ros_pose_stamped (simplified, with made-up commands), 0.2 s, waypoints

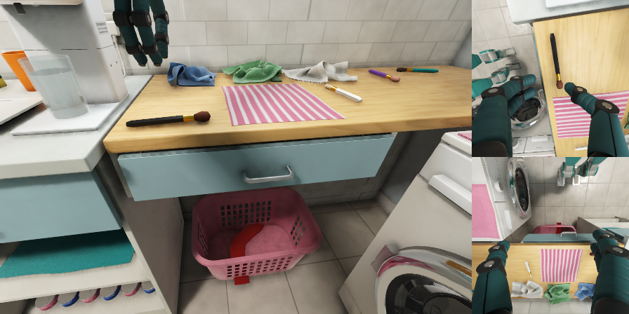R 355 -260 1167, 0 0 -100, 0 100 0, 126, tips 0 -75 146, 12 74 147, -12 74 147. L 571 40 1017, 0 0 -100, 97 -22 0, 44, tips 0 31 145, 12 -30 146, -12 -30 146. Base. Head -11 35. Camera 195 -17 1061, 80 -16 -57, -19 -98 0
right_pose: {position: {x: 0.3554, y: -0.2597, z: 1.1668}, orientation: {x: 0.001, y: -1.000, z: -0.001, w: 0.000}}
right_gripper: {position: 0.1261}
right_thumb: {thumb_x: 0.0000, thumb_y: -0.0749, thumb_z: 0.1456}
right_index: {index_x: 0.0115, index_y: 0.0736, index_z: 0.1467}
right_middle: {middle_x: -0.0115, middle_y: 0.0736, middle_z: 0.1467}
left_pose: {position: {x: 0.5708, y: 0.0396, z: 1.0167}, orientation: {x: 0.783, y: 0.623, z: 0.001, w: 0.002}}
left_gripper: {position: 0.0441}
left_thumb: {thumb_x: 0.0000, thumb_y: 0.0310, thumb_z: 0.1453}
left_index: {index_x: 0.0115, index_y: -0.0302, index_z: 0.1463}
left_middle: {middle_x: -0.0115, middle_y: -0.0302, middle_z: 0.1463}
base: {forward: 0.0000, left: 0.0000, turn_left: 0.000}
head: {pan: -0.193, tilt: 0.609}

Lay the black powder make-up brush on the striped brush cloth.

right_pose: {position: {x: 0.3555, y: -0.2588, z: 1.1675}, orientation: {x: 0.000, y: -1.000, z: 0.000, w: -0.001}}
left_pose: {position: {x: 0.5853, y: 0.0356, z: 0.9751}, orientation: {x: 0.746, y: 0.666, z: 0.001, w: 0.002}}
left_gripper: {position: 0.0444}
left_thumb: {thumb_x: 0.0000, thumb_y: 0.0313, thumb_z: 0.1453}
left_index: {index_x: 0.0115, index_y: -0.0303, index_z: 0.1462}
left_middle: {middle_x: -0.0115, middle_y: -0.0303, middle_z: 0.1462}
head: {pan: -0.193, tilt: 0.603}
